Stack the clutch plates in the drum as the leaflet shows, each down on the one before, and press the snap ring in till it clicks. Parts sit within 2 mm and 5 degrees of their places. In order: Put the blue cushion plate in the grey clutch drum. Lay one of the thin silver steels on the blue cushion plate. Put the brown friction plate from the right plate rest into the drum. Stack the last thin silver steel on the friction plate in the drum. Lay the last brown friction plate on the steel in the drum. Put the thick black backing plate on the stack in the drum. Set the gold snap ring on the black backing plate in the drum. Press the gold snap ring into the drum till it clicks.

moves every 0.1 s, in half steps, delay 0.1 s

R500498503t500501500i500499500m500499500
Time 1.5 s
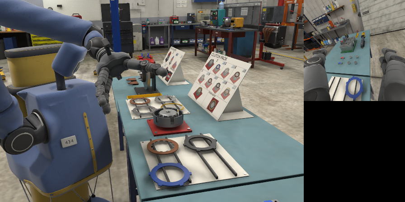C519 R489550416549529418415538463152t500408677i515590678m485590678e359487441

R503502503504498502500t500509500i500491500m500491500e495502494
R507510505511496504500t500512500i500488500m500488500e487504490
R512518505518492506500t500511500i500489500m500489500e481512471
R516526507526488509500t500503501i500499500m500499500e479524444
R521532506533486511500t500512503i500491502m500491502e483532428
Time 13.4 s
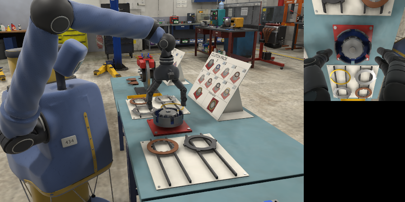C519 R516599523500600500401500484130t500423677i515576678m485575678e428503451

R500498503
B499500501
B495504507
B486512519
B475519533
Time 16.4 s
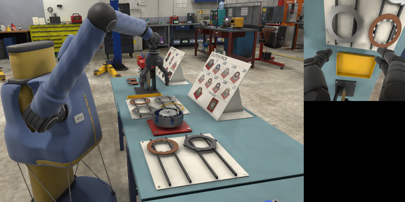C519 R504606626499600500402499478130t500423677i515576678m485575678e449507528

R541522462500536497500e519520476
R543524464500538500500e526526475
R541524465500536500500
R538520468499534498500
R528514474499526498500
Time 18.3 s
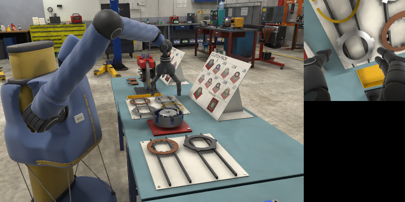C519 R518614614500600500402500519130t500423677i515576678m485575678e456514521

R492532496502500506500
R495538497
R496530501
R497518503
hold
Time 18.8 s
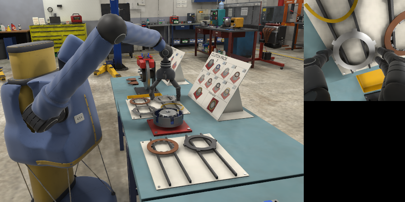C519 R517622613498600501402498519130t500423677i515576678m485575678e460518518

hold
Rt500505500i500496500m500495500
Rt500506500i500495500m500494500
Rt500501500i500495500
Ri500494500m500494500
Ri500494500m500493500
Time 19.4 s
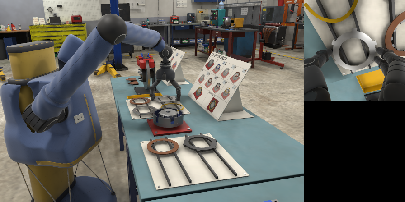C519 R517622613498600501402498519124t500423676i515569678m485569677e460518518

Ri500494500
Ri500494500m500493500
Ri500493501m500498501
Ri500493501
Ri500494501
Ri500499500
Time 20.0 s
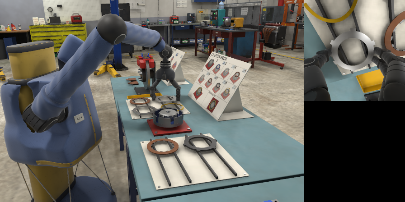C519 R517622613497600501402497519119t500423676i515564678m485565678e460518518

Rt500508501i500497500m500496500
Rt500512501i500494500m500493500
Rt500515502i500491501m500490501
hold
Rt500516501i500490500m500490500
Ri500491500m500491500
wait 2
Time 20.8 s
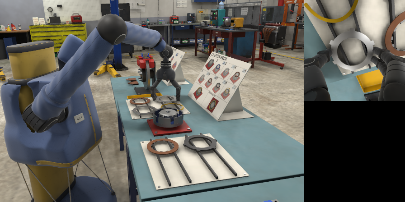C519 R517622613497600501402497519114t500425676i515561678m485562678e460519518

R497482503
R497464497
R495450470499496498500e466470487
R497448437499492498500e443456473
R497454413500490500500e430450457
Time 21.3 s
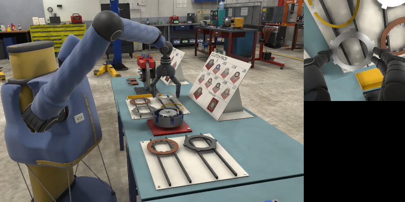C519 R517613606498600500401498516113t500426676i515562678m485562678e453512515

R497464400500488500500e436464446
R499468396500486500500e447478440
R499470396498486501500e451484442
R498470399498488501500e452484446
R496472399498488501500e452486449
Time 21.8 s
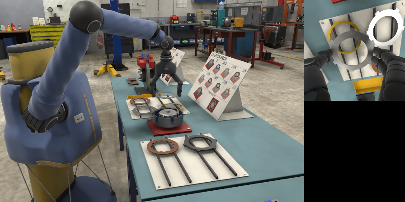C519 R517605579497600501400497504113t500426676i515562678m485562678e437506500

R496476396498486501500e451488452
R497480398497486500500e453492453
R499486396499488498500e456496454
R497490395500490500500e459500451
R497494395500490500500e461502454
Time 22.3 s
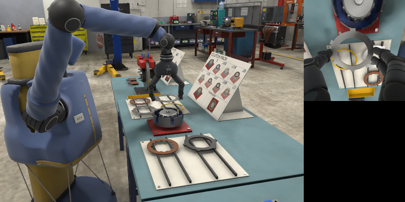C519 R516602550497600501400498492113t500426676i515562678m485562678e424504485

R497496398500490500500e464502457
R497500403497490500500e471508456
R496504412497492500500e484518453
R498512436e493518461
R499516462e498514476
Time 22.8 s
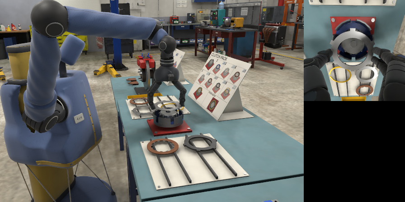C519 R516603526498600502401498485113t500426676i515562678m485562678e417507473

R498510486e502506490
R499502498e503504497
Re503500500
R500498503500498500500
hold
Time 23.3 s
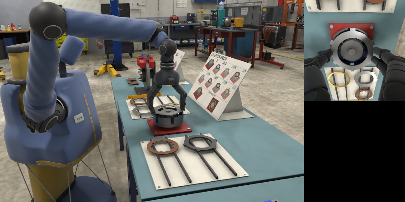C519 R516605523497600501401498484113t500426676i515562678m485562678e417507472

hold
R498496504
hold
hold
hold
R501502502497500500500
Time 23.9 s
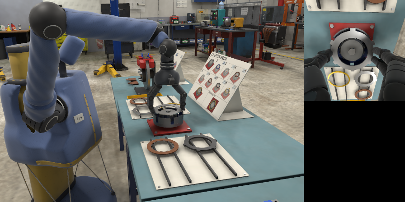C519 R516605523497600501401498484113t500426676i515562678m485562678e417508472

R504506502t500511502i500493501m500493501
Rt500504501i500498500m500498500
R500498503499500498500t500499500i500501500m500501500
Rt500497500i500501500m500501500
Rt500496500i500503500m500503500
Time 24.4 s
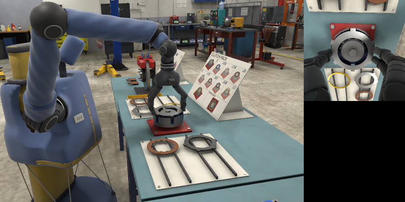C519 R516606523498600500401498484117t500425676i515564678m485564678e417508472

Rt500496500i500504500m500504500
Rt500492500i500512500m500511500
R498498501t500495500i500510500
Rt500500501
Rt500505501
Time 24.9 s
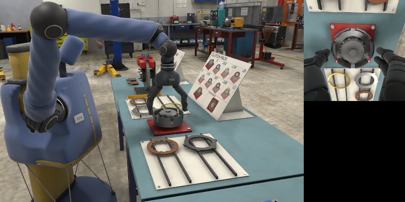C519 R516606523498600500401498484134t500419676i515575678m485575678e418508472

hold
Rt500503500
Rt500502500
Rt500502500
Rt500502500
Rt500502500
hold
R497496500i500499500m500499500
R495480488500494500500t500502500
R493466470500490500500
R490470438500486500500e464492488
R488486408500482497500e457500471
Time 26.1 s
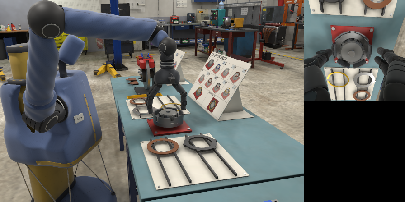C519 R516602520498600500402498480128t500424676i515575678m485574678e415506472

R485502392500480497500e457510458
R484510391500480497500e460514455
R485520395499482498500e467518457
R484528398497486500500e475520458
R485538402497488500500e481524459
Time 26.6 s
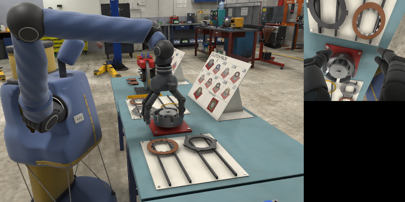C519 R512605490500600501407500462127t500425676i515574678m485574678e402510460

R486542409498488501500
R489534431498490501500e494534455
R492522454499494498500e500538453
R496510480e503528469
R499502496e507512489
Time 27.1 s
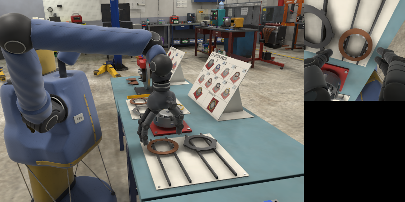C519 R509614470500600501411501455127t500425676i515574678m485574678e399517449

Re507502499
hold
hold
hold
R500514500497500503500
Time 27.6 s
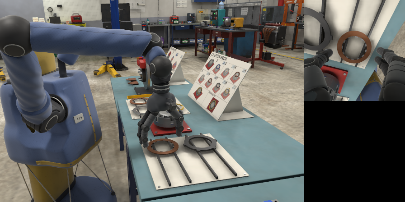C519 R509614470500600500411500455127t500425676i515574678m485574678e399517449

R502532499497500505500
R503540500
R501534502
R498516501
hold
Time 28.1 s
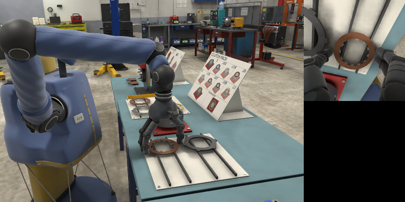C519 R510622470498600499411498455128t500424676i515574678m485574678e403520447

R500502503t500505501i500495500m500495500
hold
Ri500495500m500495500
Ri500495500m500495500
Rt500504500i500495500m500494500
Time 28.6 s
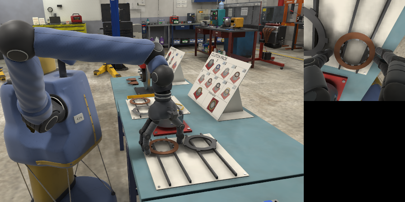C519 R510622470499600500411499455121t500426676i515569678m485569678e402520447

Rt500505500i500495500m500494500
Rt500506500i500495500m500494500
Rt500506500i500495500m500494500
Rt500502501i500499500m500499500
Rt500506502i500497501m500497501
Rt500510502i500494501m500494501
Rt500513502i500491501m500491501
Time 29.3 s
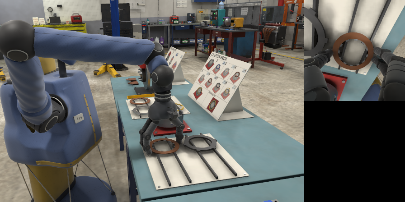C519 R510622470499600500411499455112t500428677i515563678m485562678e402520447

hold
Rt500514501i500491500m500490500
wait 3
R498480501
R500458506
R502432527498504501500
R504420551498506501500e507462549
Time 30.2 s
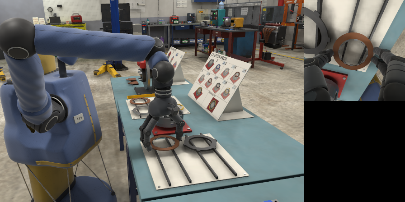C519 R510614472498600499410498456112t500429676i515563678m485562678e402517451

R508424577498510501500e515460555
R511438593498512501500e521470550
R513460602500510500500e529480541
R514480609500508500500e535488536
R513492612500508500500e540494532
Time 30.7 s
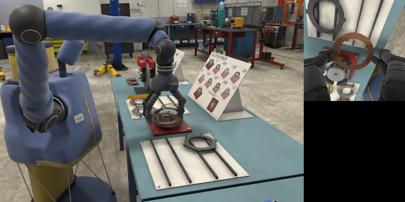C519 R513601496498600498407497464112t500429676i515563678m485562678e408509464

R513496612503508500500e541498530
R513502605503506500500e540502526
R511508593502506499500e538504520
R507516567
R504520541
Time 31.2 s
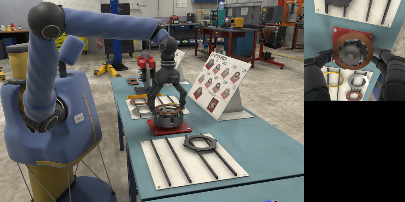C519 R516603521498600498405497470112t500429676i515563678m485562678e417508472

R501514520503500500500
hold
hold
hold
hold
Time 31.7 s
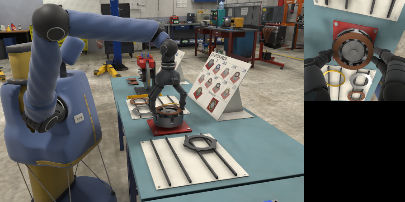C519 R517605523498600500405498470112t500429676i515563678m485562678e419509471

R498502501502500499500
R499506498503500497500t500510501i500493500m500493500
Rt500503500i500498500m500498500
Rt500499500i500501500m500501500
Rt500498500i500502500m500502500
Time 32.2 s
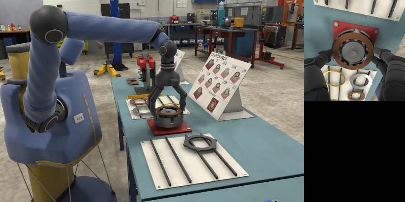C519 R517606522499600501405499469114t500428676i515564678m485563678e419510469

R498500504t500497500i500503500m500503500
Rt500496500i500504500m500504500
Rt500493500i500511500m500512500
R498500501t500495500i500511500
Rt500498500i500507500m500507500
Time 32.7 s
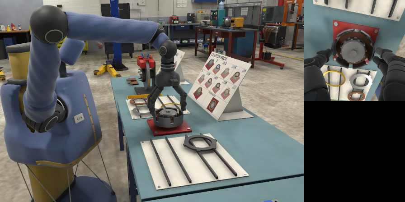C519 R517606523499600501405499469128t500421676i515571678m485571678e419510469

Rt500503501i500501500m500501500
Rt500504501
hold
Rt500503500i500499500
Rt500503500
Rt500503500
R497494505t500502500i500501500m500501500
R490478513500494500500
R482464528500488500500
R465470558499484498500t500499500
